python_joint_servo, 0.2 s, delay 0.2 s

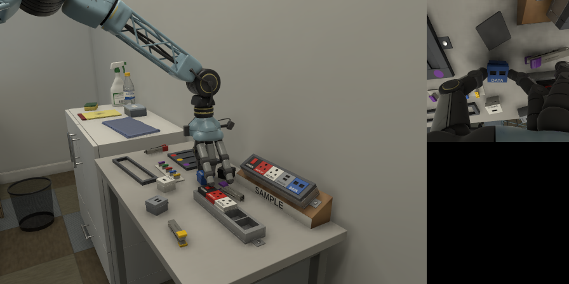R joints -10 65 -22 67 23 53 94, 900 -33 42, -2 -4 -100, -31 -95 4, 39, tips 0 -33 176, 30 117 163, 0 29 178, -30 120 160. Torso joints 528. Camera 288 -789 459, 62 72 -32, 76 -65 -1
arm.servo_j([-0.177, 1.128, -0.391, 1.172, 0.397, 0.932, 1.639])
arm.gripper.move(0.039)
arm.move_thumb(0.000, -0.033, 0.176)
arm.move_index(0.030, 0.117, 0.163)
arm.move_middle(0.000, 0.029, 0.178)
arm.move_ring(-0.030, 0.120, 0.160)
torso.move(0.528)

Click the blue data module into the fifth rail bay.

arm.servo_j([-0.160, 1.043, -0.401, 1.220, 0.376, 0.968, 1.597])
arm.gripper.move(0.024)
arm.move_thumb(0.000, -0.015, 0.170)
arm.move_index(0.030, 0.105, 0.171)
arm.move_middle(0.000, 0.002, 0.168)
arm.move_ring(-0.030, 0.107, 0.170)
